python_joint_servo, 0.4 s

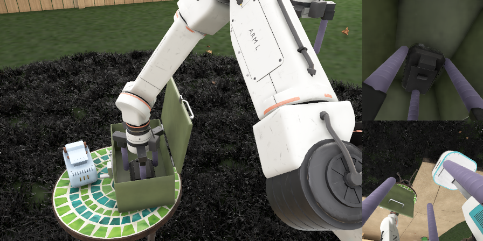R joints 133 29 73 102 93 106 -129, 509 -42 938, 0 0 -100, -30 -95 0, 116. L joints 128 -7 -25 107 56 -39 -20, 547 378 597, 0 0 -100, 37 -93 0, 85. Torso joints 496. Camera -131 514 1254, 77 -29 -57, -35 -94 1
right.servo_j([2.321, 0.500, 1.266, 1.782, 1.627, 1.855, -2.254])
right.gripper.move(0.116)
left.servo_j([2.230, -0.119, -0.429, 1.866, 0.983, -0.672, -0.351])
left.gripper.move(0.085)
torso.move(0.496)

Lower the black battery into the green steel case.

left.servo_j([2.193, -0.098, -0.411, 1.852, 0.984, -0.632, -0.372])
left.gripper.move(0.100)
